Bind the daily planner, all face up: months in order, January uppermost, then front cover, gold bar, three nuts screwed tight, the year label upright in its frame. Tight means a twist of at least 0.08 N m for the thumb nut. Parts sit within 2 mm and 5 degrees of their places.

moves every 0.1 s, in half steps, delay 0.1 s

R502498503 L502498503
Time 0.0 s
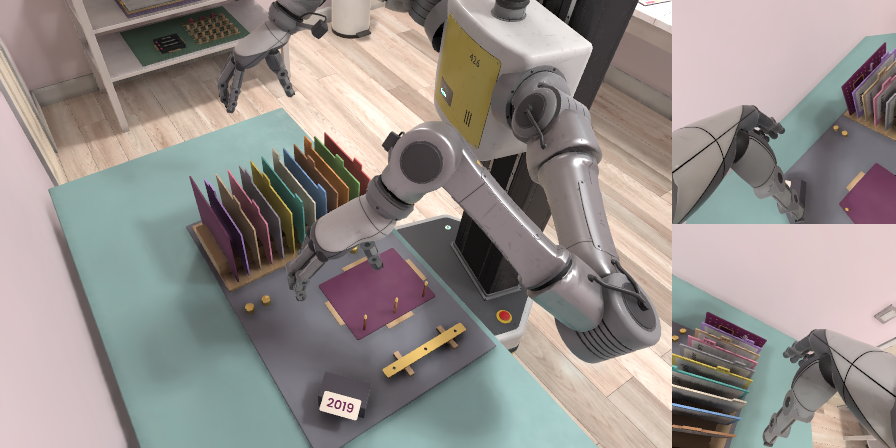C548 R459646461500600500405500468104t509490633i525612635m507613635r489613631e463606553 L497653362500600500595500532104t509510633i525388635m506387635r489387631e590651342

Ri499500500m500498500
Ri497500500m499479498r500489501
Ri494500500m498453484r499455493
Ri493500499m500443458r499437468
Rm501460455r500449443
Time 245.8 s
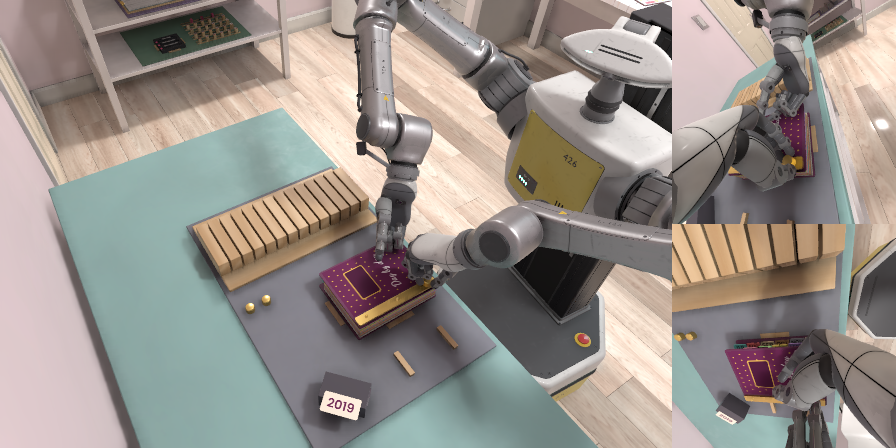C548 R518692403479518404505598518000t517539634i517563635m507547580r489543571e521616519 L540696390500600499580500440010t516465634i526439635m507439635r489453560e635619336

L502498503500592500500t500491497
L502498503500602497500t500491497
Rm500503504 L504498502500608497500t500490497e408556502
L504498502499612498500t500490497
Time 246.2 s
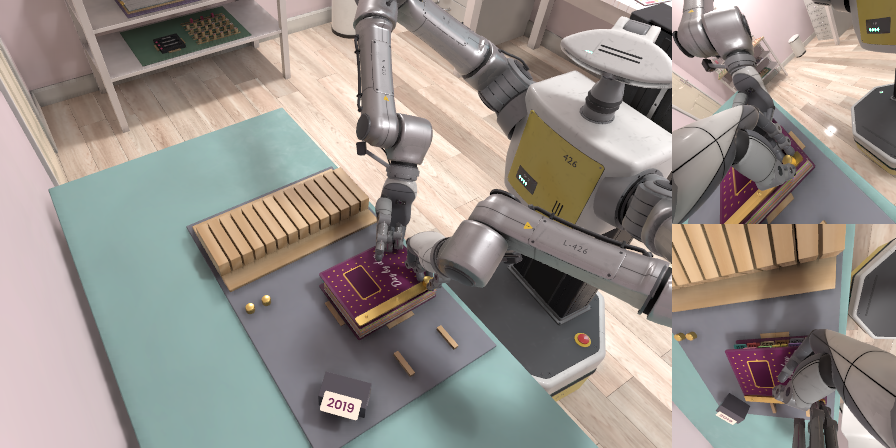C548 R518692403479519404505598518000t517539634i517563635m507547580r489543571e521616519 L540696390499600500524500403010t516465634i526438635m507439635r489453560e624634330

L504498502499612498500t500490497e396536530
L504498502498598497500t500490497
Rm499503503 L504498502498576497500t500490497i499505499
L503498500498544497500t500490497
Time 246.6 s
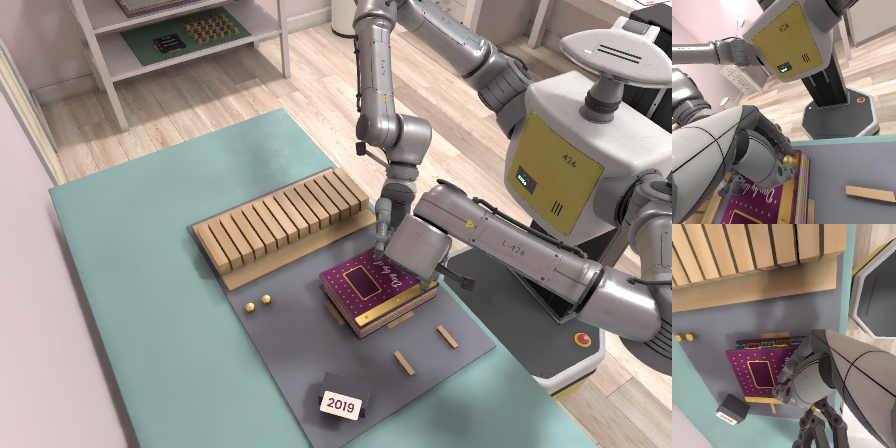C548 R518692403479518404505598518000t517539634i517563635m507547580r489543571e521616519 L541696390499600501452501412010t516465634i526439635m507440635r489453560e606642335

Lt500489497i499504499
Lt501489497
Lt501489497
Lt500492498i499503499m499503498
L503498500497496500500t500497499i500501499m500501499
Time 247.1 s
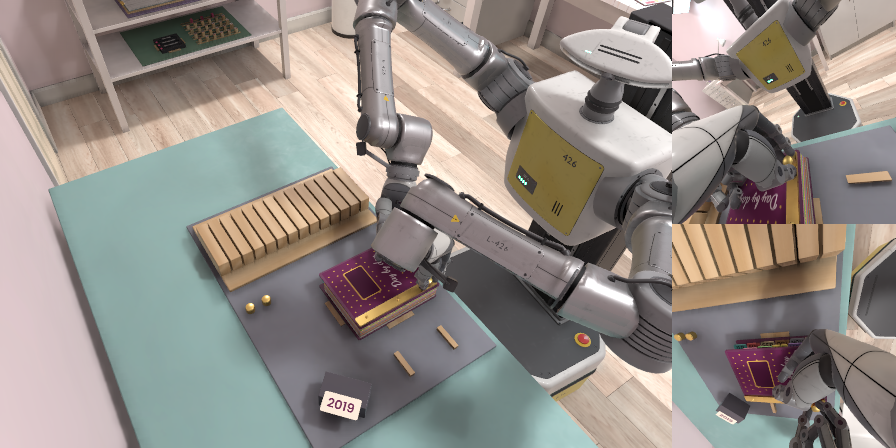C548 R518692403479518404505598518000t517539634i517563635m506547580r489543571e521616519 L541696390500600502441501419010t516466634i526439635m507440635r489453560e601644337

L503498500497490500500t500501500i500499500m500499500
L501498502497472500500e518488494
Rm500504503 L500498500497450500500i500499500m500499500
L502498499500420500500t500500499i500499500m500499500e563478475
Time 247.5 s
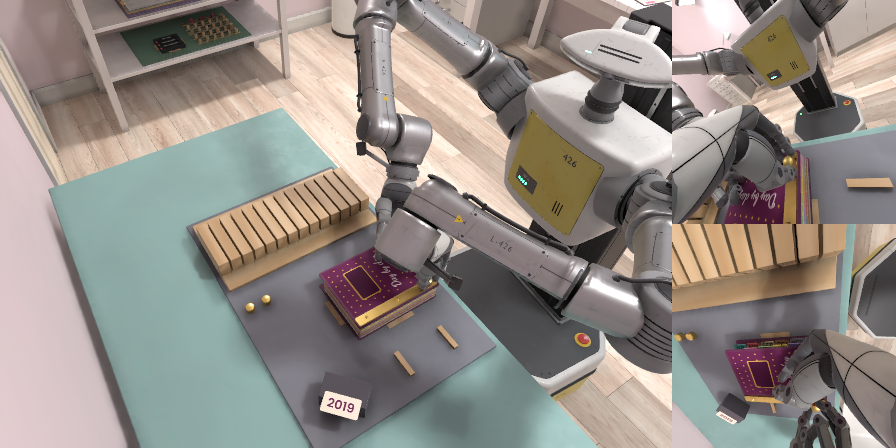C548 R518692403479518404505598518000t517539634i517563635m506547580r489543571e521616519 L541696391500600500449500414013t516468634i526438635m507439635r489453560e603642336

L502498499500398500500t500502500i500497500m500497500
L502498499500390500500t499506500i500492500m500492500r500501503e593462478
L500498500501392502500t499505500i500492500m500491500r500503506
L498498501500396503500t500502500i500494500r500503507e581446504
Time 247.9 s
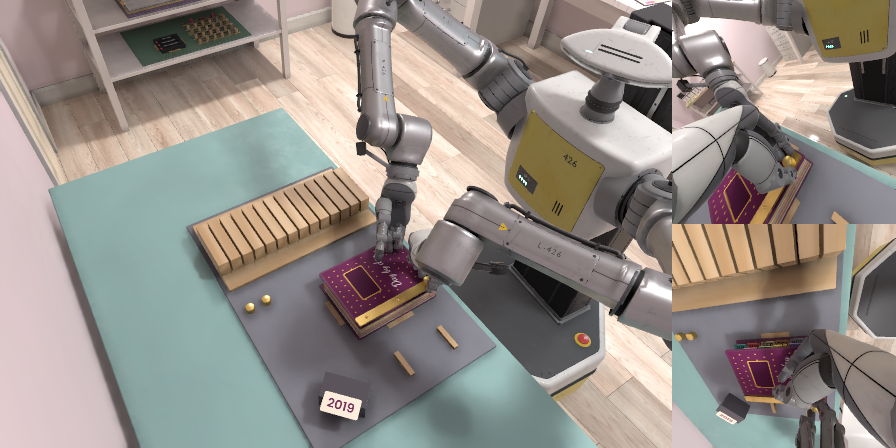C548 R518692403479518404504598518000t517539634i517563635m507547580r489543571e521616519 L541696390501600499514499401020t515470634i526434635m507435635r489453561e619636331

L500498500500404503500t500499500r500502507
L500498500500412503500t500498500e549434527
Rm499503504 L501498502500418503500r500500503
L502498503500422503500
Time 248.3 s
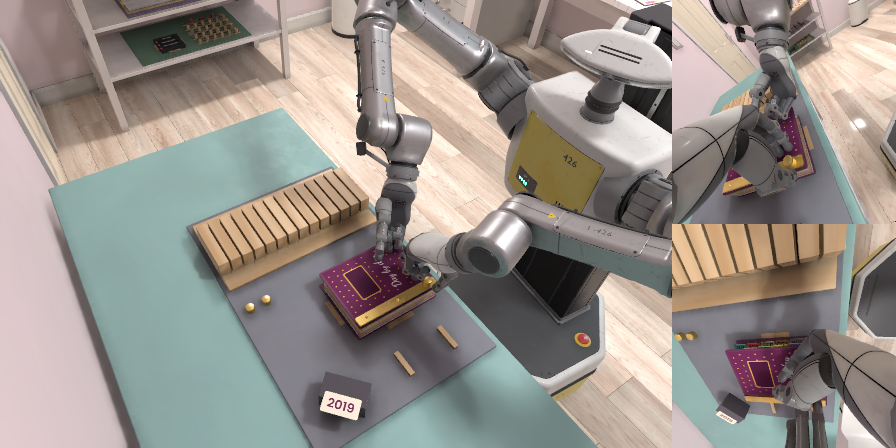C548 R518692403479518404504598518000t517539634i517563635m507547580r489543571e521616519 L540696390501600500576499435027t515472634i526428635m507428635r489457570e633623334

L502498503500424503500
Rm500503504 L501498502500420503500
L500500500500416503500
L498500501498408501500e452474532
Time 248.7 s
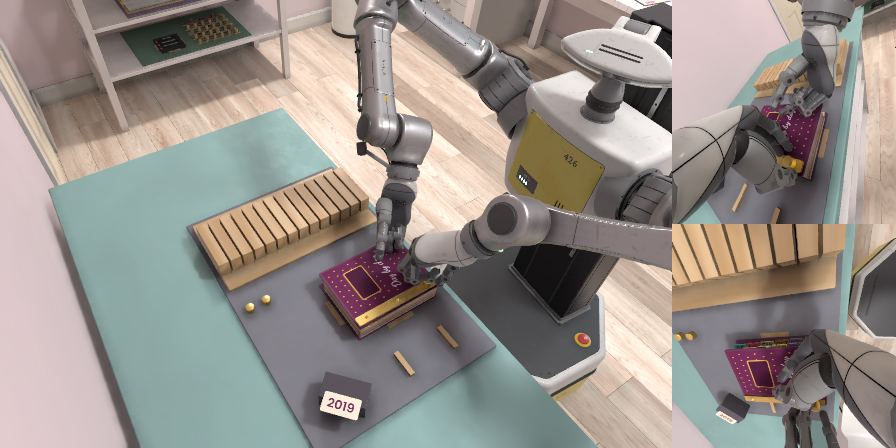C548 R518692403479518404505598518000t517539634i517563635m506547580r489543571e521616518 L541696390501600500599499487027t515471634i526428635m507428635r489457571e635617338

L498498501498402501500
L498498501497396500500e424444576
L500498500497390500500
Rm500504503 L500498500497386500500e412446607
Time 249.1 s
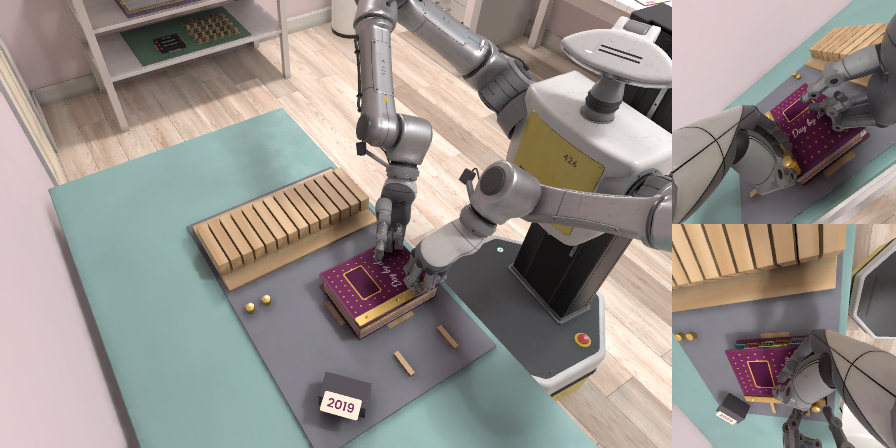C548 R518692403479518404505598518000t517539634i517563635m507547581r489543571e521616519 L540696390500600502584499554027t515471634i526428635m507428635r489457571e623610348

L502498499496386498500
L502498499496386498500
L503498500496384498500e423486595
L504500502498384497500
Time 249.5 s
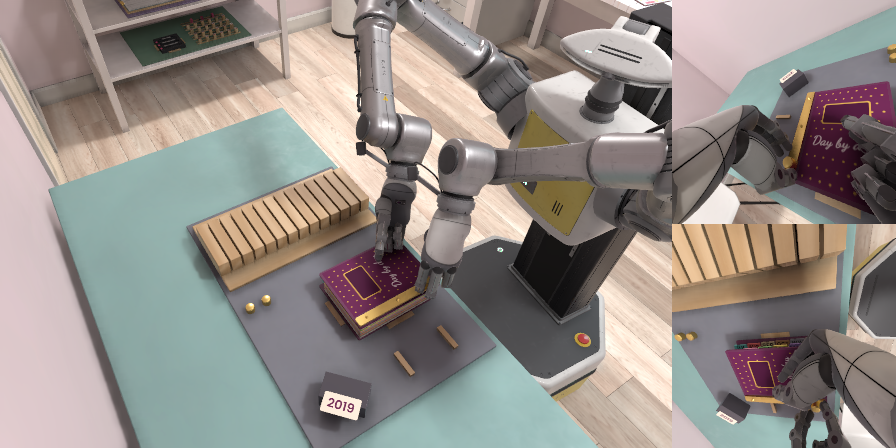C548 R518692403479518404505598518000t517539634i517563635m507547580r489543571e521616519 L540696390499600502516498599027t515471634i526428635m507428635r489457571e607601368

Rm499503503 L504498502498388497500
L503500500498404497500e451508562
L503500500498426497500e466492583
L501498502499458498500e479488567
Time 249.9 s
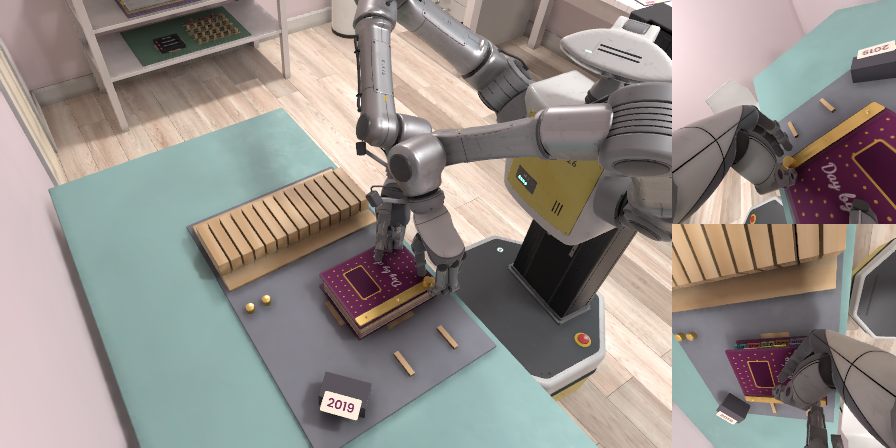C548 R518692403479518404505598518000t517539634i517563635m507547580r489543571e521616519 L541696390499600501441499581027t515471634i526428635m507428635r489457571e596601382

hold
hold
hold
Lt500499500i500501500m500502500
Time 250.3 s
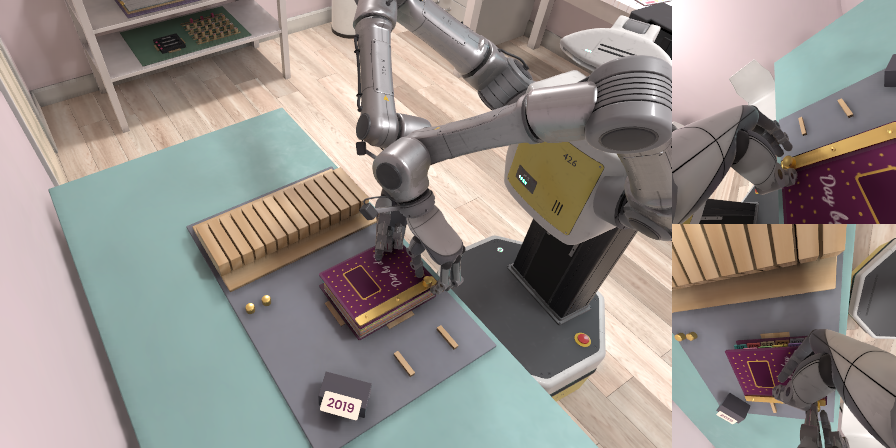C548 R518692403479518404505598518000t517539634i517563635m507547580r489543571e521616518 L541696390500600500427500568027t515471634i526428635m507428635r489457571e594599390

Lt501496500i500505500m500505500
hold
Lt501497500i500505500m500505500
Lt500497500i500505500m500505500
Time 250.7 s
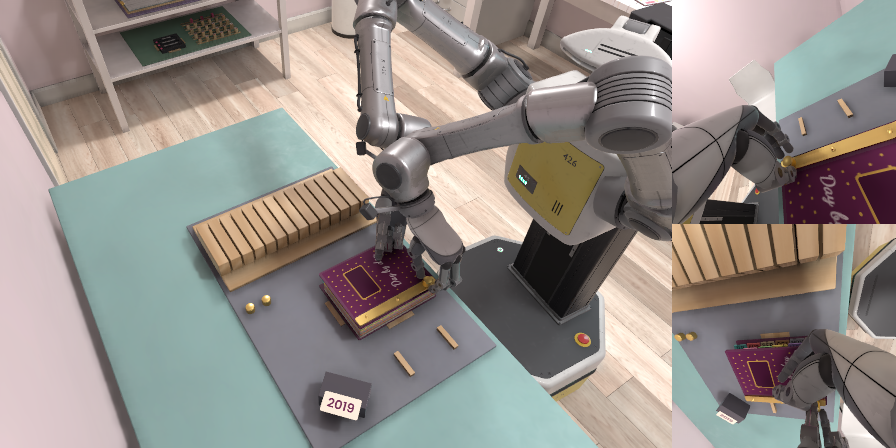C548 R518692403479518404505598518000t517539634i517563635m507547580r489543571e521616518 L541696390500600500427500568019t516467634i526433635m507433635r489457571e594599390

Li500505500m500505500
Lt500502500i500505500m500505500
Li500505500m500505500
Li500506500m500500499
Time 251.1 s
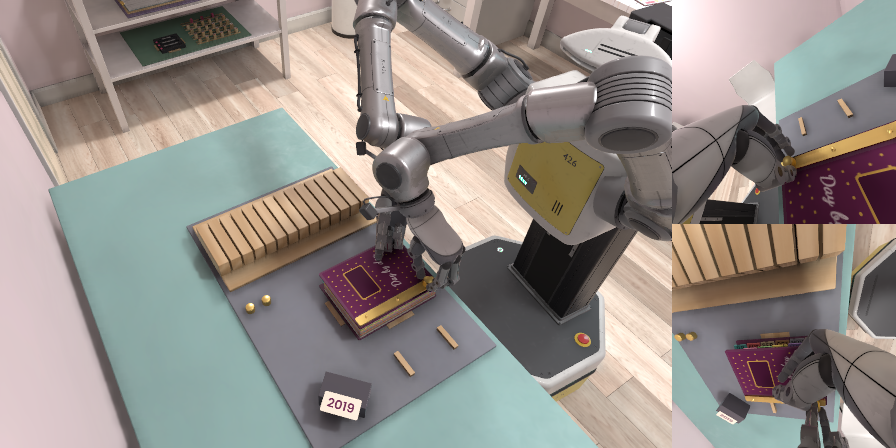C548 R518692403479518404505598518000t517539634i517563635m507547580r489543571e521616518 L541696390500600500427500568014t516468634i526438636m507438636r489457571e594599390

Lt501490498i499504498m500504497r500500499
Rm500503504 Lt502480495i498507496m499508496r500500497
Lt502481494i497507496m499509496
L500500500500502500500t501484495r500500497
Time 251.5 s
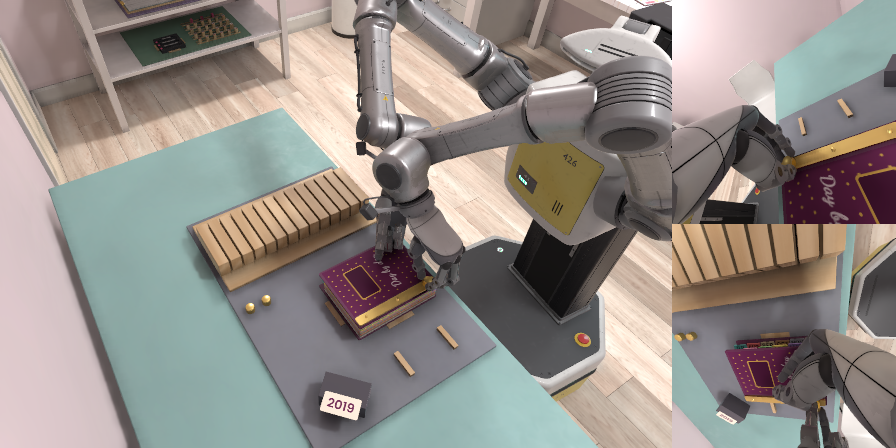C548 R518692403479518404505598518000t517539634i517563635m507547580r489543571e521616518 L541696390500600500427500568009t516465634i526440635m507439635r489457569e594599390

L500500500500522500500t501484495i498509497m500509496r500500497
L502498499500548500500t501485495r500500497
Rm499504503 L502498499500578500500t501484495r500500497
L500500500500600500500t501482494i498510496m499510495r500499497
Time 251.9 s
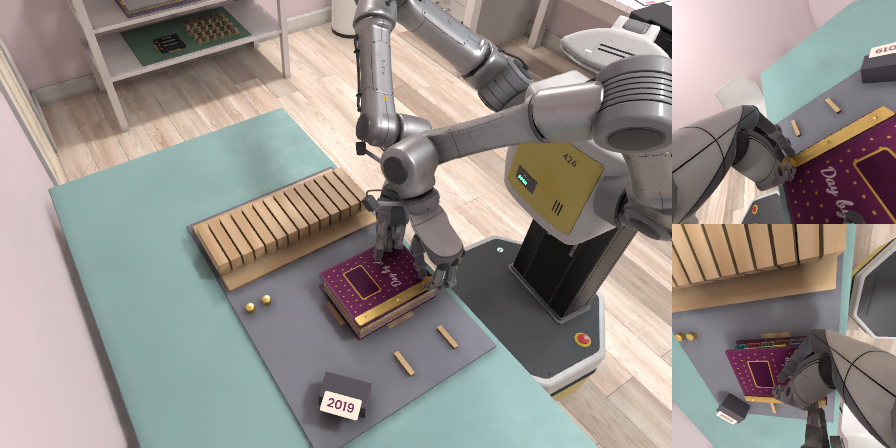C548 R518692403479518404505598518000t517539634i517563635m507547581r489543571e521616518 L541696390500600500446500584009t516465634i526440635m507439635r489457565e595598389

L500500500501610502500t501479493i497510496m499511495r500499497e558484451
L500500500501612502500t501476491i497512495m499512494
L500498500501612502500t501476491r500499498
L501500502501612502500t501476491
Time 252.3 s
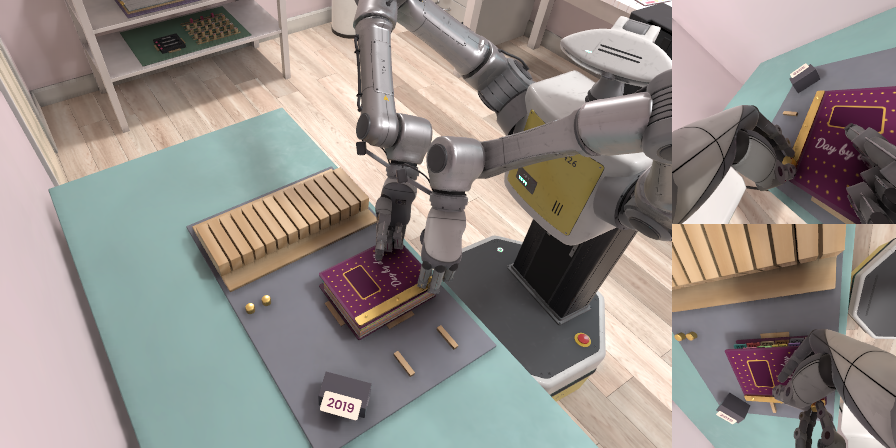C548 R518692403479518404505598518000t517539634i517563635m506547580r489543571e521616519 L540696390501600500523500597008t516465634i525441635m507440635r489455562e607595379

L501500502501612502500t501477491r500499499e575536388
L501500502501610502500t501477491i497511495m499512494r500499499
L501500502501606502500t501477492e576556397
L503500500504604502500t500478492
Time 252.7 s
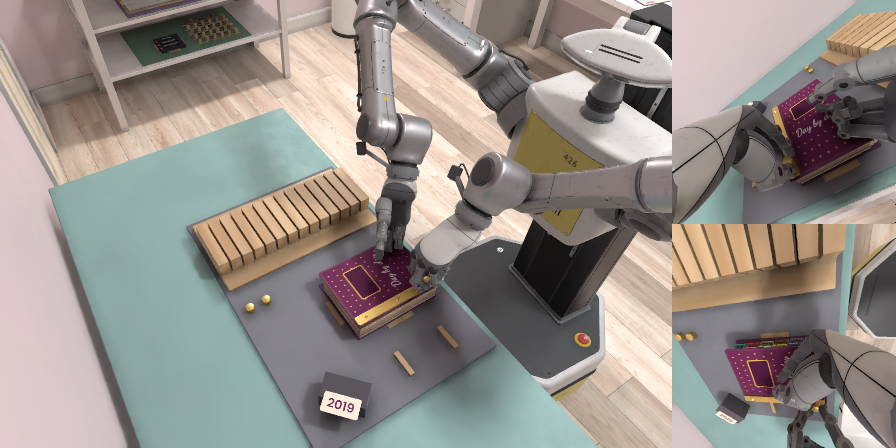C548 R518692403479518404505598518000t517539634i517563635m506547580r489543571e521616519 L540696390501600499586500551008t516464633i525440635m506439635r489454560e622601357

L503500500503596500500t500478492e557558425
Rm500503504 L503500500503588500500t500478492i498512495
L501500502503582500500t500478492m500513494e524530468
L501500502503578500500t500479492e509532471
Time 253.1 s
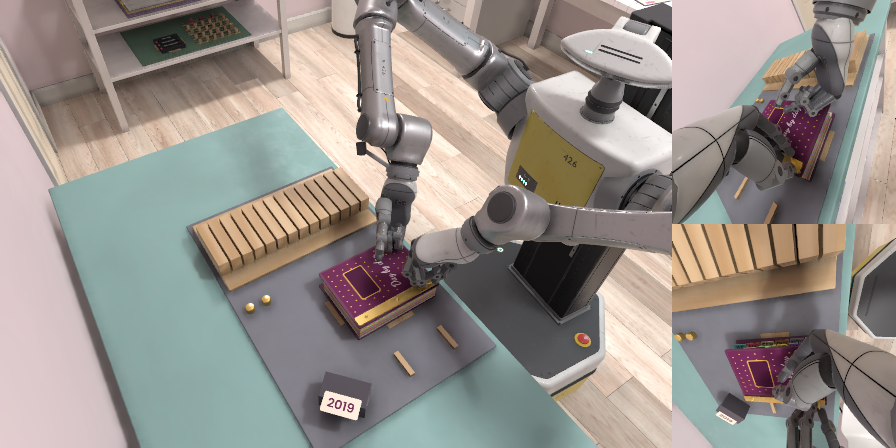C548 R518692403479518404505598518000t517539634i517563635m506547580r489543571e521616519 L540696390501600499599499484008t516463633i526439635m506440635r489454560e634611343

L500502500501574502500t499479492e494548465
L500504500501576502500t499479492m499513493
L501504502502582499500t499479492
Rm500504503 L502504503500586497500t499479492m499511494
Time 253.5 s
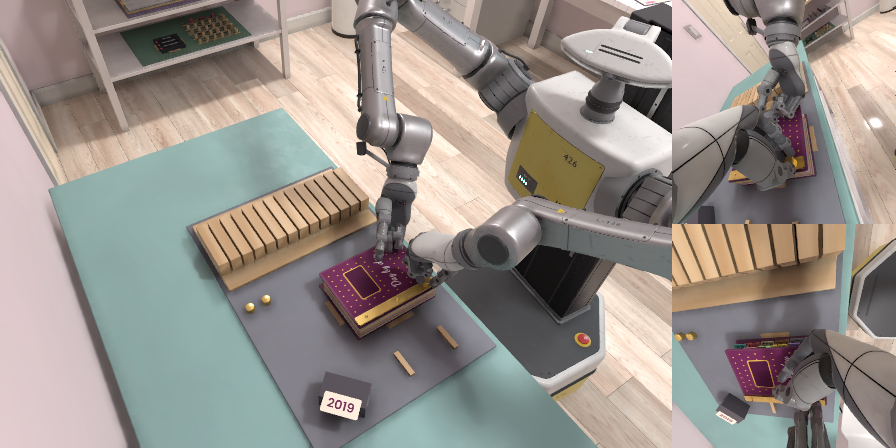C548 R518692403479518404504598518000t517539634i517563635m507547581r489543571e521616519 L540695390499600499575500434006t516463633i526440635m506441635r489454560e634620336

L502504503502594496500t499480493m500510495
L505506504502598496500t497486496i498510497m500506497r500500501e420562491
L505506504502590496500t496493498i498508497m500503498
L506506505500572497500t496499500i499506498m500498500r500501503
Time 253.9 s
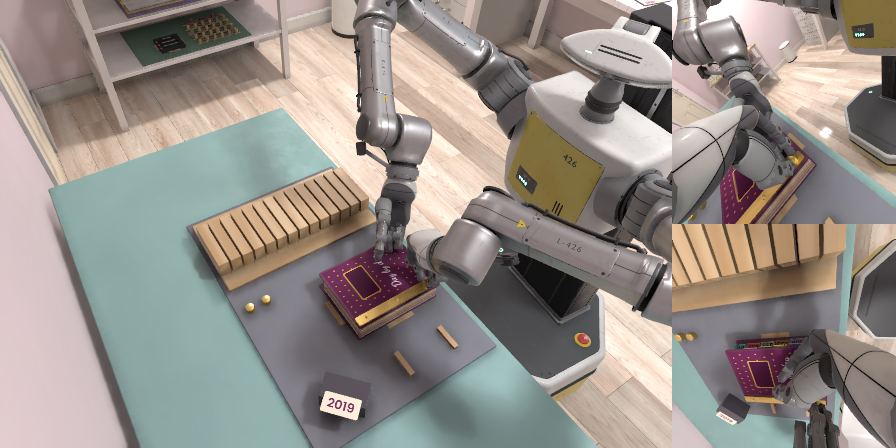C548 R518692403479519404505598518000t517539634i517563635m507547580r489543571e521616519 L540695390499600500517500401003t517460633i526439636m506445634r489454560e623633331

L505508504500542497500t496500500m501496501r500501504e457520509
L507506503500516497500t496499500m501495502r500501504
Lt496497499m501494503r500501503
Lt497496499
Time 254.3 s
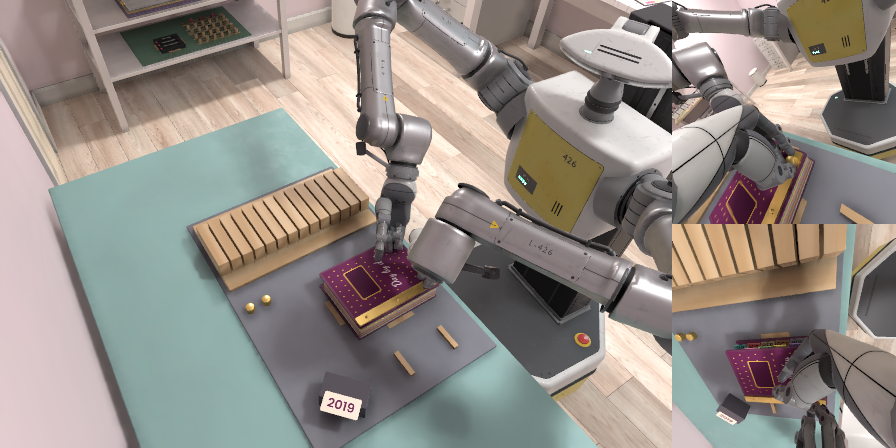C548 R518692403479518404505598518000t517539634i517563635m507547580r489543571e521616519 L540695391499600500491500400005t516464634i527439635m506446632r489455565e614637333

Lt497497499i499504499m501495503
Rm499503504 L506506501500496497500t499499500i499501500m500498501
L506506501500490497500t500501500i500499500m500499500r500499499
L506504501500474497500
Rm500503503 L506504501500458497500t500501500i500499500m500498500
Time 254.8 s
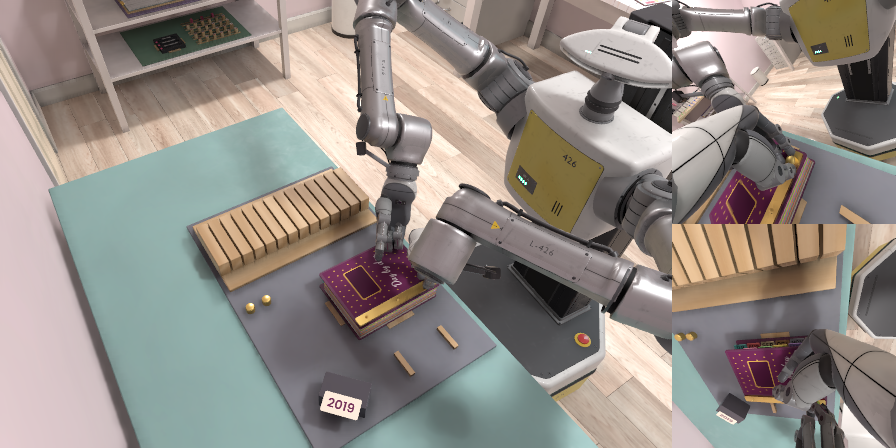C548 R518692403479518404505598518000t517539634i517563635m507547580r489543571e521616519 L540695391499600500494500400006t516465634i526438636m506446632r489455566e615637332

L506502501499438498500i500499500e551472496
L504502499499422498500t500502500i500497500m500496501
L504502499502418499500t499507500i500492500m500487502r500501502e561452506
L503502500502422499500t499508500i500492500m501483503r500501504
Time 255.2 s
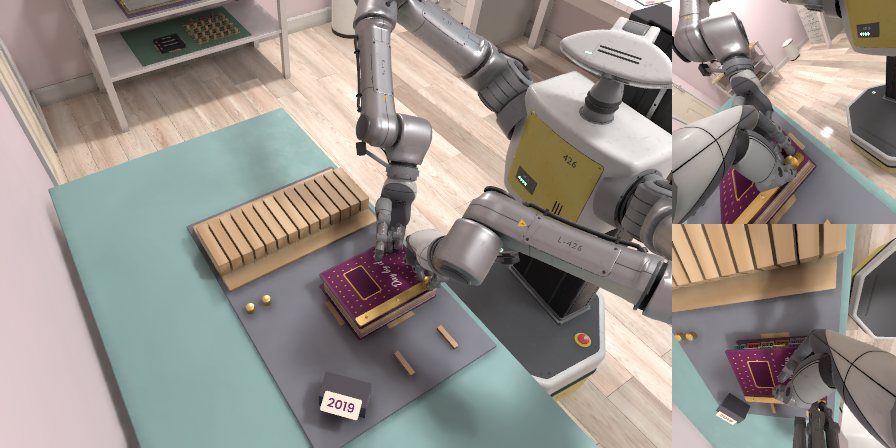C548 R518692403479518404505598518000t517539634i517563635m507547580r489543571e521616519 L540696390500600499536499407011t516467634i527436636m506444632r489455565e625632332

L501500502500436500500t499504500i499495500m501483503r500501505
L502500503501452502500t500500501m501494502
L501500502501474502500t500498501m500501501
Lt500497500m500503500r500501501
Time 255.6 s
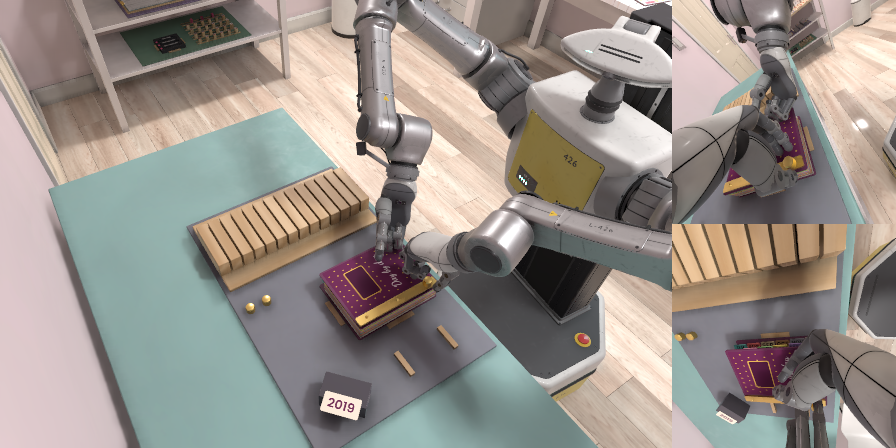C548 R518692403479518404504598518000t517539634i517563635m507547580r489543571e521616519 L540696390500600500574500432030t515473634i526429636m507425635r489456570e633622335

L500500500500498500500
Rm499504503 Lr500500501
Lt500498500i500503500m500502500
Lt501495500i500506500m500505500
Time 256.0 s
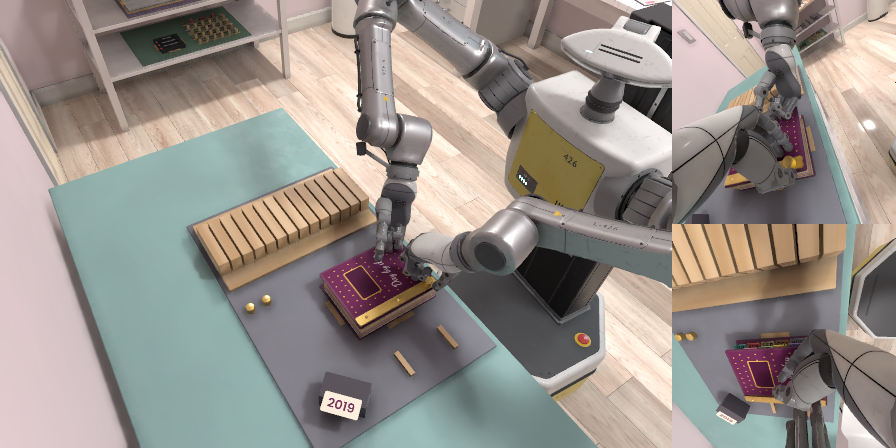C548 R518692403479518404505598518000t517539634i517563635m507547580r489543571e521616519 L540696390500600501576500436026t515470634i526429636m507428635r489457571e634621335

Li500506500m500505500
L500500503t501495500i500506500m500505500
Lt500501500i500506500m500505500
Rm500503504 Li500506500m500505500
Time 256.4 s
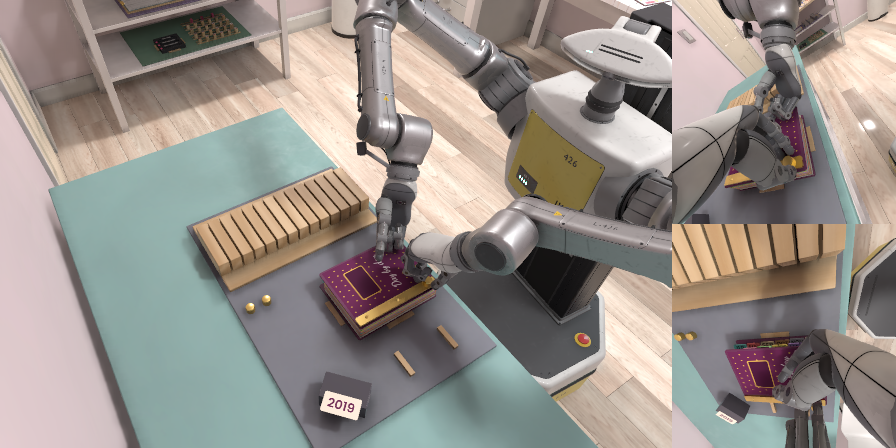C548 R518692403479518404505598518000t517539634i517563635m506547580r489543571e521616518 L540696390500600501576500436015t516467635i526436636m507434635r489456572e634621335

Li500507500m500505500
Lt500499500m500505500
Li499501499m500506500
Lt501489497i498506497m500504497r500500499
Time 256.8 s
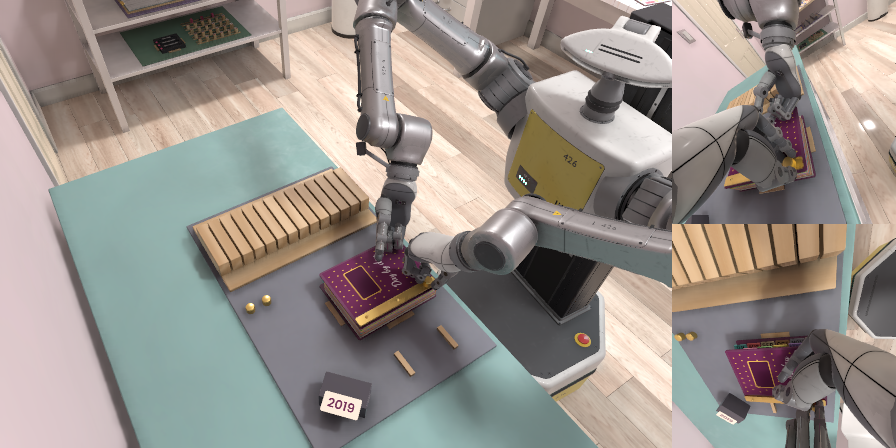C548 R518692403479518404505598518000t517539634i517563635m507547580r489543571e521616518 L540696391500600501576500436012t515468635i526441637m507440636r489456572e634621335

Lt502479494i497511496m499507495r500500497
Lt502476492i497513495m499509494r500500497
L500498500498502501500t502482494i498511496m499508496r500500497
L500498500498514501500t501482494r500500497
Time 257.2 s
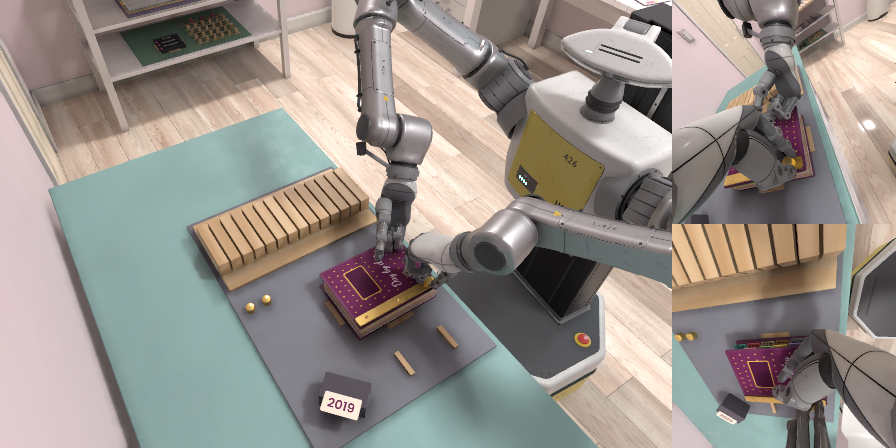C548 R518692403479518404505598518000t517539634i517563635m507547580r489543571e521616519 L540696391500600500576500435009t516466634i526442636m506440635r489456569e634621335

L500498500500530500500t501482494r500500497
L501498502500552500500t502479493i496512495m500509495r500500497
L501498502500572500500t502477492i496513495m500510495r500499497e451548486
L501498502502582499500t502476491i495515493m500511494r500499497
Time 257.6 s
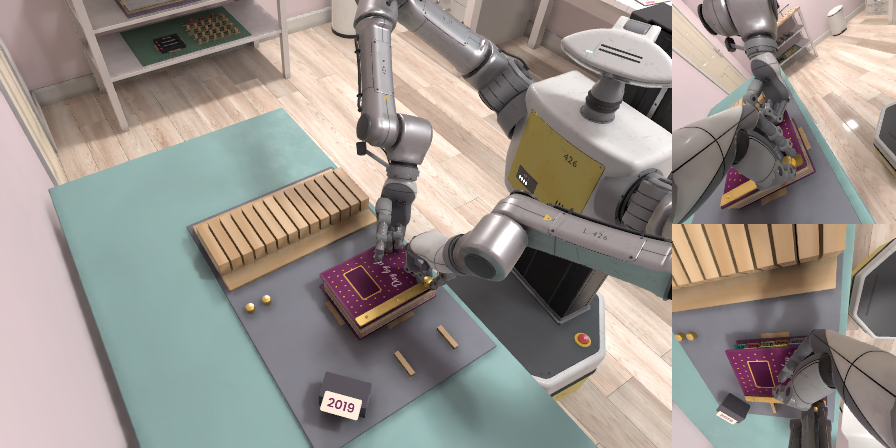C548 R518692403479518404504598518000t517539634i517563635m507547580r489543571e521616518 L540696390499600499555500417008t516465634i527441636m506440635r489456565e631627332

L502498503500586497500t502477491i495517493r500499497
L501498502500576500500t502477491i496515493e429538507
L501498502502562499500t501480493i497516493m500509495r500499498
L502498503500536497500t501478492i497517493
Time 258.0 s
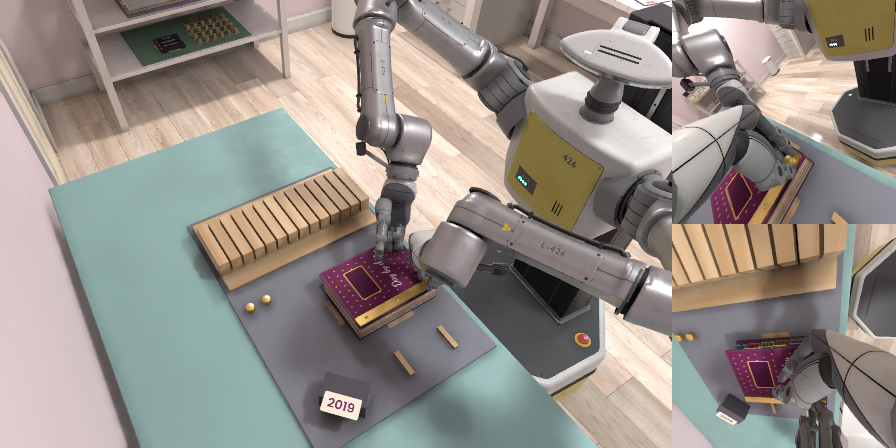C548 R518692403479519404505598518000t517539634i517563635m507547580r489543571e521616519 L540696390499600500502500400008t516464634i526440637m506442634r489455561e618636332

Lt501480493m500506497r499499499
Lt501478492i495517493m499507497
Lt501476491i494517493
L504498502500500500500t501482494i496513495m500505498
Lt500494498i500505498m500502499
Lt500501500i501500500m501500500
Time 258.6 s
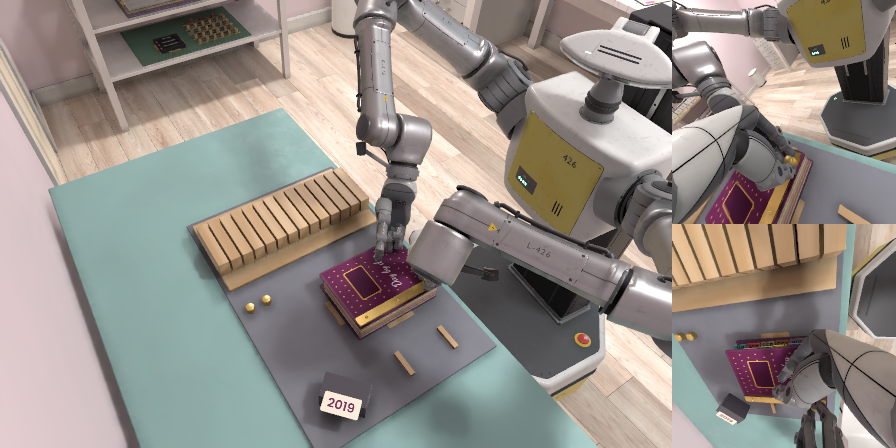C548 R518692403479518404505598518000t517539634i517563635m507547580r489543571e521616519 L540696391500600500491500400008t516465634i527440636m506443634r488454560e614638333

Lm500499500
Li500499500m501498500
L503500500t500500499
Lt500502499i500497499m500497499
Rm499504504 Lt499506500i500492500m500490500r501501503
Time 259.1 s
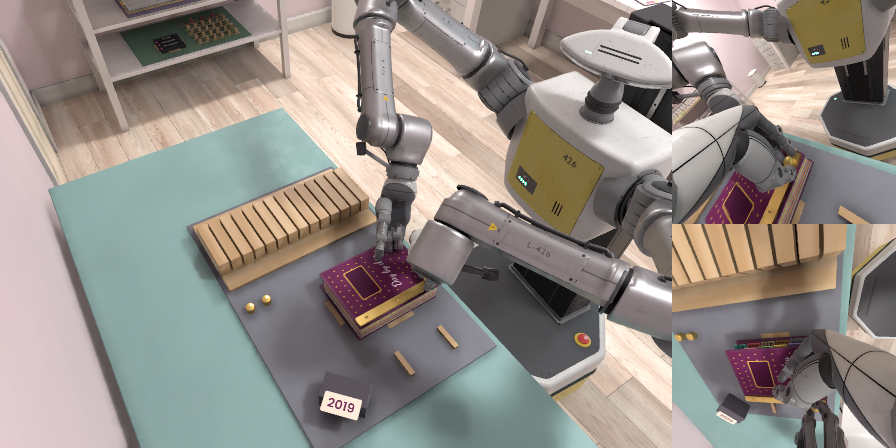C548 R518692403479518404505598518000t517539634i517563635m507547580r489543571e521616519 L540696391500600501491501400012t516468634i528439636m507440634r488454560e614638333

Lt498509500i499487499m500485500r501501506
Lt499506501m500488501r500501506
Lt500502501m500495501r500501506
Lt500498500i499498500m500500501r500501505
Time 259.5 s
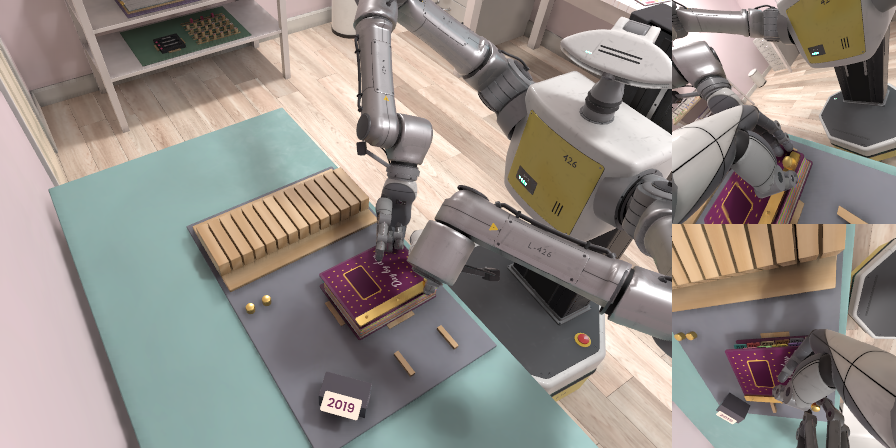C548 R518692403479518404505598518000t517539634i517563635m506547580r489543571e521616519 L541696391500600501491500400033t514476634i527428635m507426634r489455566e614638333

Rm500503503 Lt501497500i499500500r500501504
L500496500
L500492500
L497482500500498500500
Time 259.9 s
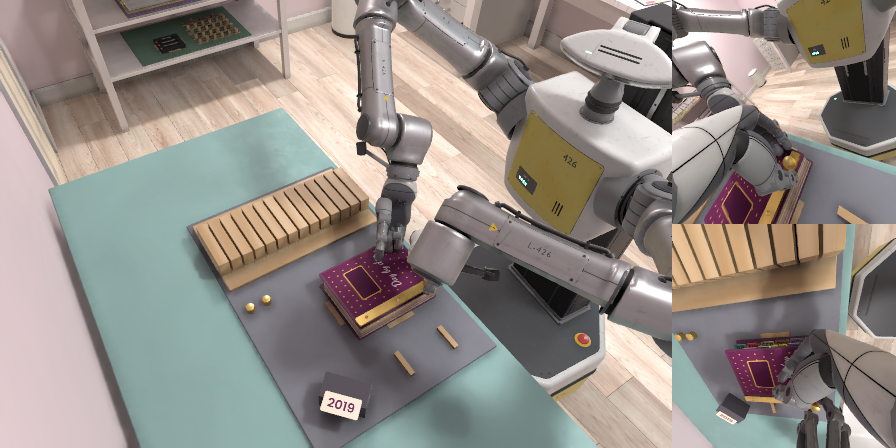C548 R518692403479518404505598518000t517539634i517563635m506547580r489543571e521616519 L541696391500600501491501400031t515473634i526426635m507426635r489456571e614638333

L489474498500496500500
L465470488498488501500e482488513
L439472480498480501500e470488519
L413480471500472500500e453498524
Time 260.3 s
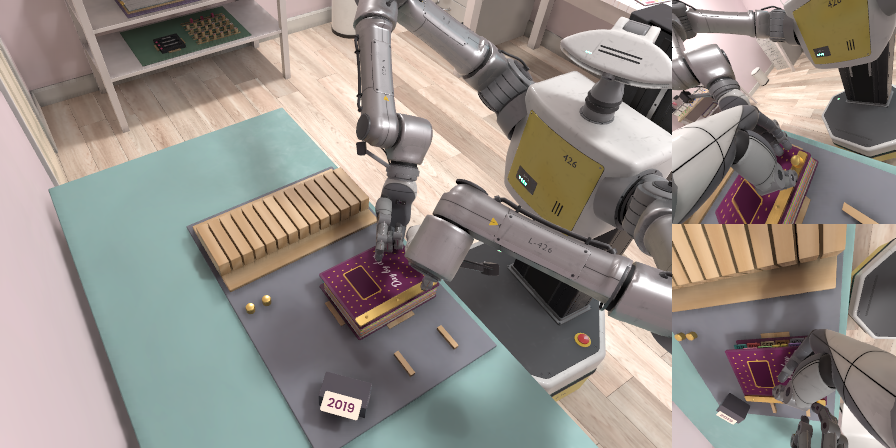C548 R518692403479518404504598518000t517539634i517563635m507547580r489543571e521616519 L537691389500600500495500400031t515473634i526426635m507426635r489456571e613636334

L398488467500466500500e442506529
L389494471500462500500e434508535
L384496482498460501500e430508543
L381502492497460502500e426512548
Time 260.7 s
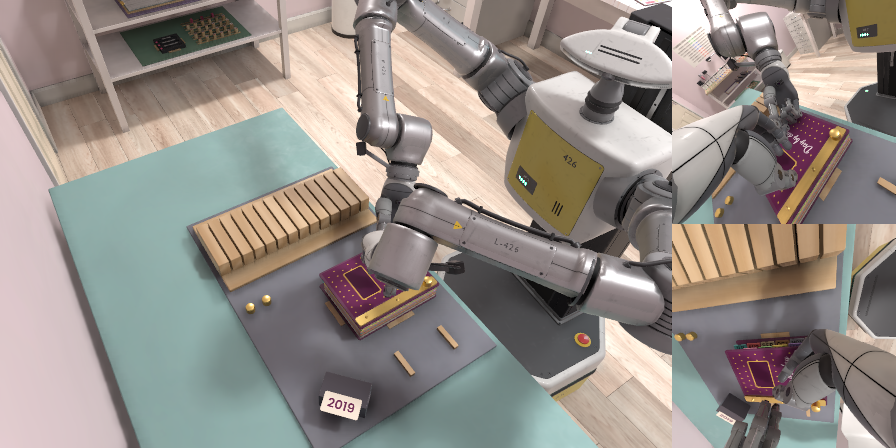C548 R518692403479518404505598518000t517539634i517563635m507547580r489543571e521616519 L517688383501600501519501402031t515473634i526426635m507426635r489456571e602636340

L381506499497458502500e425512556
L382506500500458503500e425514563
L384506502500458503500e421518571
L386510503498458504500e421526576
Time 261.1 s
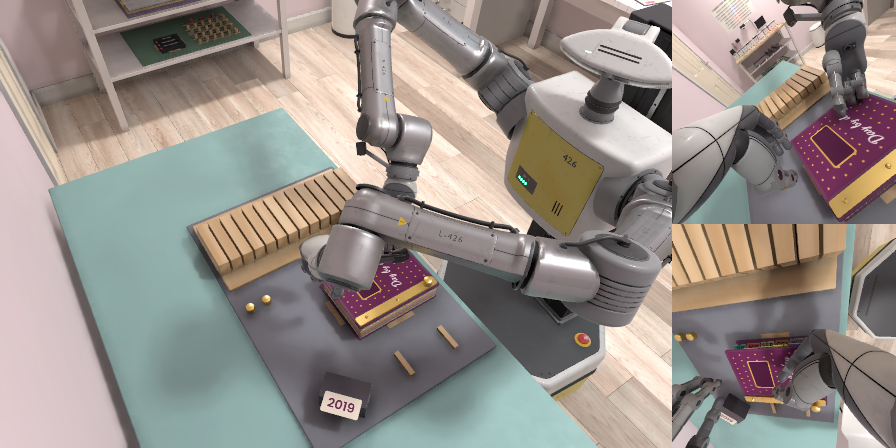C548 R518692403479518404505598518000t517539634i517563635m507547580r489543571e521616519 L491689382501600501547500412031t515473634i526426635m507426635r489456571e586638352

L394518502498462504500e423534585
Rm500504503 L414532503498468504500
L434540500497476502500
L458536500497484502500
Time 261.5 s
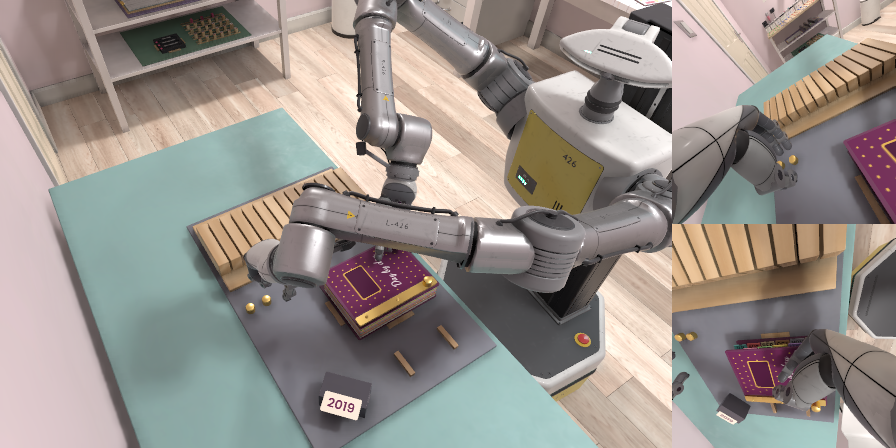C548 R518692403479518404505598518000t517539634i517563635m507547580r489543571e521616519 L469693382501600501569500427031t515473634i526426635m507426635r489456571e570645368

L478526501
Rm499503504 L493512500500496503500
hold
hold
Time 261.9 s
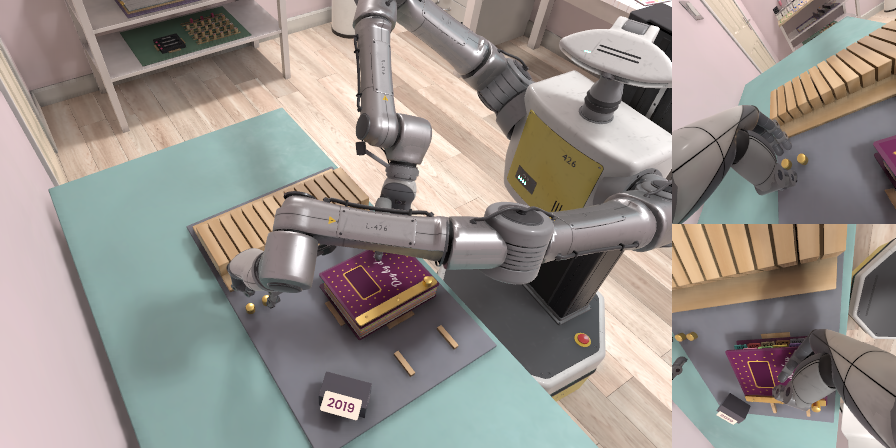C548 R518692403479518404505598518000t517539634i517563635m507547580r489543571e521616519 L463699382501600500574500433031t515473634i526426635m507426635r489456571e565650375

L503500500
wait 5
L504500502
hold
hold
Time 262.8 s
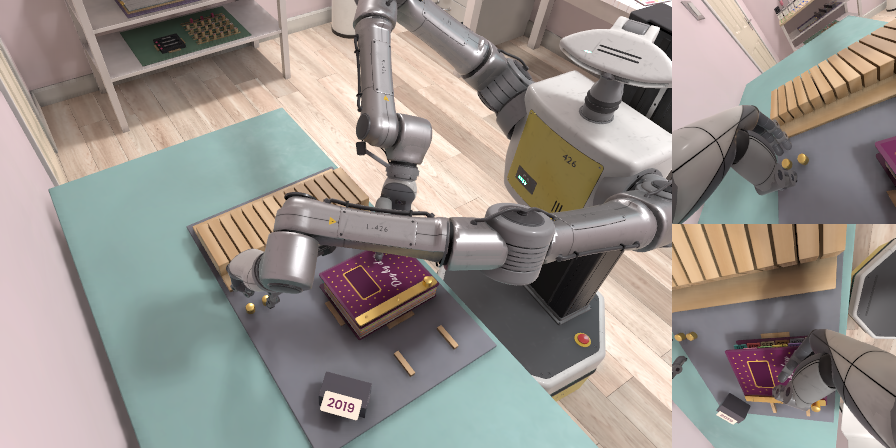C548 R518692403479518404505598518000t517539634i517563635m506547580r489543571e521616519 L463699382500600500574500433031t515473634i526426635m507426635r489456571e566650374

hold
L505504504
L507512510
L509522516
R500504503 L508528521
